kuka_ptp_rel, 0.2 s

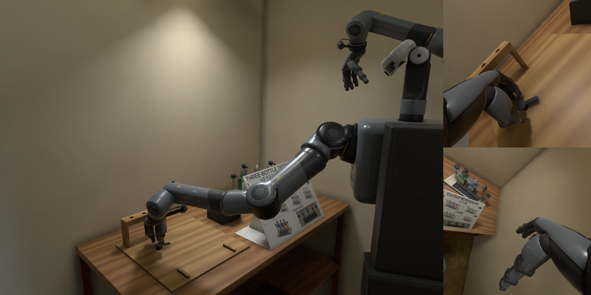R joints 143 30 -81 62 -69 104 -149, 387 117 621, -7 -39 -92, 89 39 -23, 96, tips 17 -13 122, 29 106 123, 6 107 125, -18 107 121. L joints -42 37 65 66 74 -57 -37, -26 812 43, 0 -1 -100, -69 -73 1, 37, tips 17 -21 123, 26 -73 124, 6 -74 124, -13 -40 67. Torso joints 722. Base. Camera -967 268 653, 93 29 -23, 29 -96 -1

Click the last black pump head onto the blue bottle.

R: PTP_REL {A1 -0.01, A2 0.13, A3 0.03, A4 0.15, A5 0.01, A6 0.00, A7 0.04}
L: PTP_REL {A1 1.26, A2 0.06, A3 -0.69, A4 -2.14, A5 0.04, A6 1.11, A7 -1.60}
L: GRIP(37.0)
